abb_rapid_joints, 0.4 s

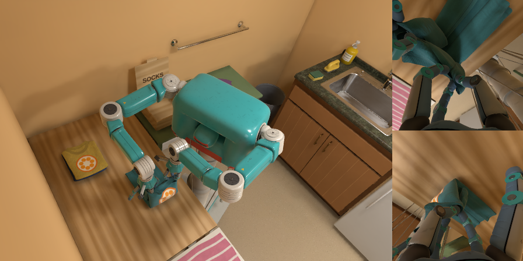R joints 79 38 -76 98 -89 83 6, 425 -97 158, -10 5 -99, -38 -92 -1, 0, tips 0 -3 121, 95 0 109, 0 10 123, -30 0 123. L joints 94 15 -84 106 -93 78 -2, 300 -48 168, 3 -1 -100, -37 -93 0, 0, tips 0 4 121, 30 0 123, 0 -10 123, -97 0 107. Torso joints 478. Base. Camera 952 297 1374, -60 -26 -76, -53 84 14
T_ROB_R: MoveAbsJ [78.6,38.3,-75.7,97.5,-89.2,83.4,6.3], vmax, fine, tool0;
T_ROB_R: g_MoveTo 0.1;
T_ROB_R: Set_thumb [0.0,-3.5,121.1];
T_ROB_R: Set_index [94.8,0.0,108.8];
T_ROB_R: Set_middle [0.0,10.0,122.8];
T_ROB_R: Set_ring [-29.7,0.0,123.4];
T_ROB_L: MoveAbsJ [93.8,15.1,-84.5,105.8,-93.4,78.1,-2.3], vmax, fine, tool0;
T_ROB_L: g_MoveTo 0.0;
T_ROB_L: Set_thumb [0.0,3.9,121.5];
T_ROB_L: Set_index [29.6,0.0,123.4];
T_ROB_L: Set_middle [0.0,-9.6,122.8];
T_ROB_L: Set_ring [-97.0,0.0,107.3];
Set_torso [478.1];
Set_base [0.0,0.0,0.0];

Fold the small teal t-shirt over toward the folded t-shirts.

T_ROB_R: MoveAbsJ [79.1,36.3,-75.8,95.7,-89.1,83.7,4.8], vmax, fine, tool0;
T_ROB_R: g_MoveTo 0.0;
T_ROB_R: Set_thumb [0.0,2.3,117.6];
T_ROB_R: Set_index [96.5,0.0,107.2];
T_ROB_R: Set_middle [0.0,-1.9,116.6];
T_ROB_R: Set_ring [-29.6,0.0,123.6];
T_ROB_L: MoveAbsJ [93.6,16.3,-84.6,106.9,-93.3,78.3,-0.5], vmax, fine, tool0;
T_ROB_L: Set_thumb [0.0,-2.2,117.8];
T_ROB_L: Set_index [29.4,0.0,123.3];
T_ROB_L: Set_middle [0.0,2.2,116.5];
T_ROB_L: Set_ring [-97.3,0.0,106.8];
Set_base [0.2,2.5,-2.4];
